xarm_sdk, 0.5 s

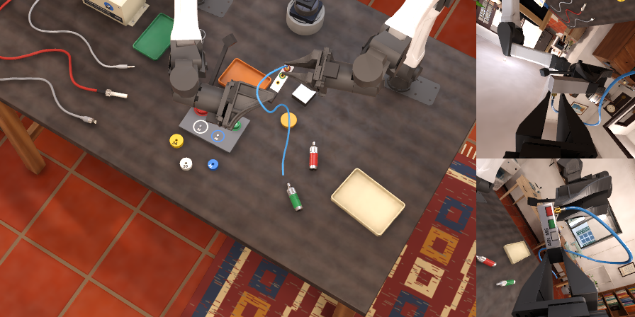R 407 83 312, -16 98 -6, 32 11 94, 21. L 352 101 350, 18 -98 -8, 91 20 -35, 18. Camera 1154 408 1799, -36 -19 -91, -45 89 -1
right.set_servo_cartesian([407.0, 83.4, 312.3, 93.7, -19.7, -171.9])
right.set_gripper_position(242)
left.set_servo_cartesian([352.0, 100.7, 350.4, -103.1, 68.8, 178.4])
left.set_gripper_position(202)

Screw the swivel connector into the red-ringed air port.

right.set_servo_cartesian([407.4, 80.8, 302.6, 97.1, -20.4, -178.8])
right.set_gripper_position(129)
left.set_servo_cartesian([357.4, 104.0, 351.3, -111.4, 65.3, 179.0])
left.set_gripper_position(258)
